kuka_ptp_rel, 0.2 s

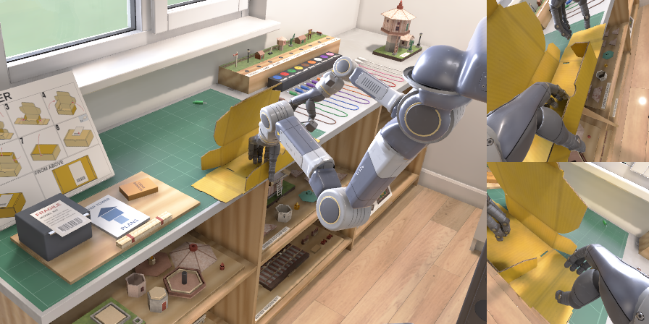R joints 18 34 -11 70 37 -75 -21, 594 -189 805, -9 30 -95, 95 32 1, 48, tips 15 16 125, 21 78 126, 4 78 126, -13 78 122, -28 81 109. L joints 5 29 -26 79 25 -73 -22, 537 43 779, -3 4 -100, -73 68 5, 89, tips 15 5 125, 21 -96 125, 4 -102 124, -12 -90 122, -27 -91 108. Torso joints 547. Base. Camera -199 1167 1572, 51 -70 -50, -78 -62 6

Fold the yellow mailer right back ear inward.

R: PTP_REL {A1 -0.57, A2 5.69, A3 0.99, A4 -9.73, A5 1.75, A6 2.28, A7 -2.19}
R: GRIP(53.6)
R: SET_thumb({thumb_x 0.6, thumb_y -4.9, thumb_z 0.2})
R: SET_index({index_x 0.0, index_y 4.4, index_z 0.0})
R: SET_middle({middle_x 0.0, middle_y 4.3, middle_z 0.0})
R: SET_ring({ring_x 0.0, ring_y 4.3, ring_z 0.0})
R: SET_little({little_x 0.0, little_y 4.4, little_z 0.0})
L: GRIP(74.1)
L: SET_thumb({thumb_x 0.3, thumb_y 1.1, thumb_z -1.1})
L: SET_index({index_x 0.0, index_y -1.6, index_z -0.7})
